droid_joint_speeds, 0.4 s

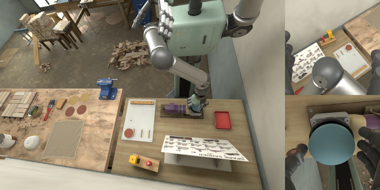R joints 112 -10 -129 109 -43 8 -65, 380 48 115, 0 -1 -100, 0 -100 1, 83, tips 0 -52 145, 23 49 147, 0 49 147, -23 50 147. L joints 163 -1 -82 79 -78 25 -120, 388 -186 775, 69 -39 -61, -58 -80 -15, 126, tips 0 76 145, 23 -74 147, 0 -74 147, -23 -74 147. Torso joints 858. Base. Camera 824 -91 1087, -46 -24 -85, -12 97 -21

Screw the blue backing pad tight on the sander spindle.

[0.00, 0.00, -0.02, -0.02, 0.03, 0.01, -2.19, 0.34, 0.000, 0.000, 0.000, 0.000, 0.000, 0.000, 0.000, 0.000, 0.000, 0.000, 0.000, 0.000, -0.01, 0.00, 0.00, 0.02, 0.00, -0.01, 0.01, 0.00, 0.000, 0.000, 0.000, 0.000, 0.000, 0.000, 0.000, 0.000, 0.000, 0.000, 0.000, 0.000, 0.004, 0.000, 0.000, 0.000]
